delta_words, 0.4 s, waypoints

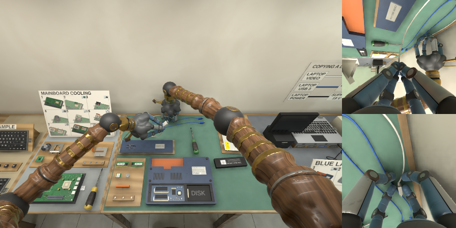R 2 841 748, 3 99 12, 87 -8 48, 31, tips 0 -25 179, 23 -1 179, 0 25 179, -25 0 179. L -56 674 526, 68 62 39, -73 49 48, 0, tips 0 8 183, 11 0 184, 2 -10 184, -13 2 185. Base. Camera 863, 0 73 68, 100 0 0

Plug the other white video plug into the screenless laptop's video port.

R right 1 down 2 away 2 tipaway 0 close 20t500512500i496501500m500489500r500500501 L away 1 tipaway 0t500484491i476500487m499524488r525498487 B500500500
